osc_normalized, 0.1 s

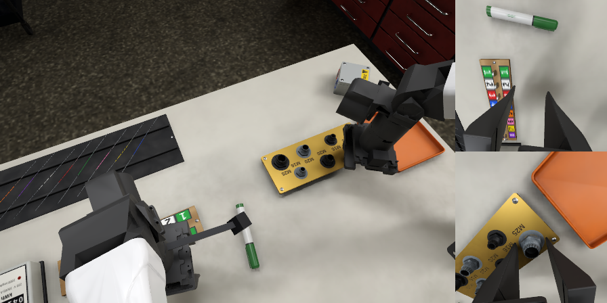R 365 -193 36, 0 0 -100, -65 -76 0, 47. L 332 246 102, 0 -1 -100, -94 34 -1, 51. Camera 241 217 612, 42 -23 -88, -52 -85 -3

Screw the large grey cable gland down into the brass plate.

[0.000, 0.000, 0.000, 0.000, 0.000, 0.000, 0.04, 0.000, 0.000, 0.000, 0.000, 0.000, 0.000, -0.36]
